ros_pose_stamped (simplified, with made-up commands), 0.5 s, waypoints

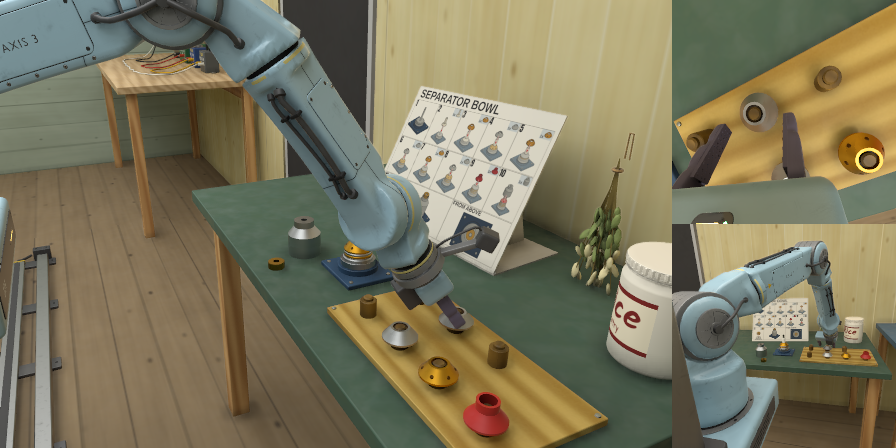R 718 -261 43, 54 -15 -83, -26 -97 1, 63. Base. Camera 287 -787 449, 40 83 -38, 90 -43 0
pose: {position: {x: 0.7177, y: -0.2607, z: 0.0427}, orientation: {x: 0.947, y: -0.122, z: 0.293, w: 0.041}}
gripper: {position: 0.0635}
base: {forward: 0.0000, left: 0.0000, turn_left: 0.000}

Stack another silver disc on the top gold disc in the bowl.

pose: {position: {x: 0.7270, y: -0.2592, z: 0.0281}, orientation: {x: 0.947, y: -0.123, z: 0.293, w: 0.041}}
base: {forward: 0.0000, left: 0.0002, turn_left: 0.000}
